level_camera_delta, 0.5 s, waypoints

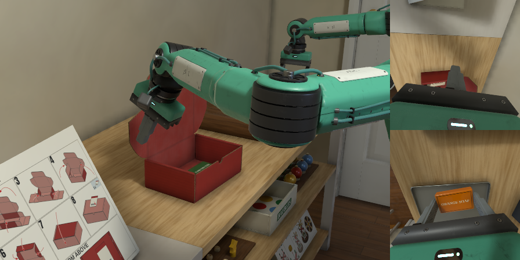R 393 582 2115, -1 100 1, -93 -1 36, 79. L -108 461 1186, -36 90 23, -75 -43 50, 0. Base. Camera 664, 1 35 94, 100 -2 0

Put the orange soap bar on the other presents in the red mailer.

R425475338500464499497 L499500500500500500501 B500500500
